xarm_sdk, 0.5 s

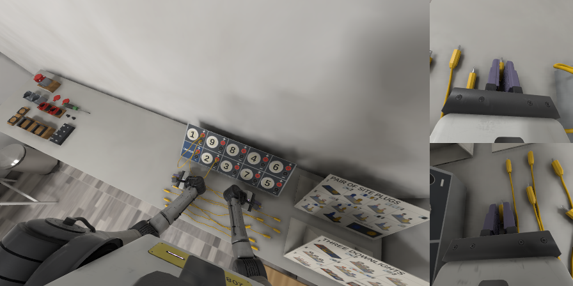R 269 -208 23, -3 -88 -47, -100 3 0, 11. L 252 279 22, 0 88 -47, 100 0 0, 11. Base. Head 20 69. Camera 212 19 913, 34 12 -93, 34 -94 0
right.set_servo_cartesian([268.8, -208.0, 22.5, 179.4, -62.0, -91.0])
right.set_gripper_position(101)
left.set_servo_cartesian([251.7, 278.7, 22.4, 180.0, -62.1, 90.1])
left.set_gripper_position(102)
base.move(0.0, 0.0, 0.0)
head.move(20.1, 68.9)

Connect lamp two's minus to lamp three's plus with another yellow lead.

right.set_servo_cartesian([257.3, -205.0, 35.0, 179.5, -62.0, -91.1])
right.set_gripper_position(0)
left.set_servo_cartesian([242.1, 276.3, 34.3, 179.2, -61.1, 90.2])
left.set_gripper_position(3)
head.move(20.2, 68.8)
